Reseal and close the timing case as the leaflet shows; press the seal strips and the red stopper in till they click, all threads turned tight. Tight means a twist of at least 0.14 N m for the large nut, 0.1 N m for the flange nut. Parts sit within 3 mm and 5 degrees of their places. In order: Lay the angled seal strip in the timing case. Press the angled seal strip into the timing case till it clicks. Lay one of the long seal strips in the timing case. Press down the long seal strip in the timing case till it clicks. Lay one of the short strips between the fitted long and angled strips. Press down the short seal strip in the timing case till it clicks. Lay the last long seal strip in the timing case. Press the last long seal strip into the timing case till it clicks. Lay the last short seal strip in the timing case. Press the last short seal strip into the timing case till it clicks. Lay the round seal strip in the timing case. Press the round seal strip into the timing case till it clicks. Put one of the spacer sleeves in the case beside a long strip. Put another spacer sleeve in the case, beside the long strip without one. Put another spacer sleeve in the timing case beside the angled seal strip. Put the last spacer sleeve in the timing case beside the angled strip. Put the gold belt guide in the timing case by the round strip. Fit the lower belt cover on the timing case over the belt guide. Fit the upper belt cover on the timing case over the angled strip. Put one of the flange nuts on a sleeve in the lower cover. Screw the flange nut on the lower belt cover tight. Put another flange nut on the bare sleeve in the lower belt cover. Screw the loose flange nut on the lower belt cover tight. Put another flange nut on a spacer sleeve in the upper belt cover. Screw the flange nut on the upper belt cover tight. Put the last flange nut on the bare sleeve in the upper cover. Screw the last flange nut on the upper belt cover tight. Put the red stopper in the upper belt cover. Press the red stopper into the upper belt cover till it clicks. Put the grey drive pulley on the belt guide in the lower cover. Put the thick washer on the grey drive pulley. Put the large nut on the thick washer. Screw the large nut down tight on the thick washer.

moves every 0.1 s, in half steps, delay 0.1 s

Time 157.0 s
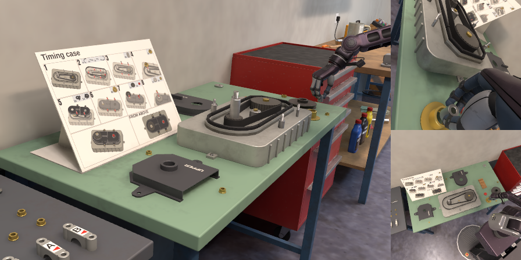C519 R618590623500600501406501466010t513528604i520550605m505550605r492533549l482533544e698518618

R432466397498474499500
R434468398500472500500
R432470397500472500500e440548497
R432472397499472502500r499501499l500501499e431556489
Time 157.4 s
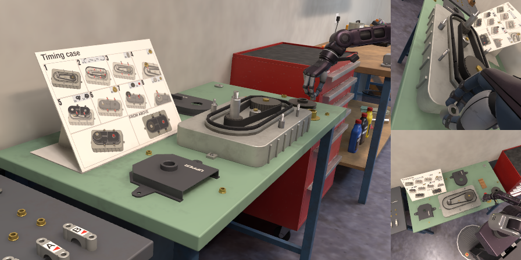C519 R606584604501600501413501450010t513528604i520550605m505550605r492534548l482534543e689522621

R431474398497474500500e423560483
R434478401500474500500e417558478
R442486413500476500500
R454496430500480500500
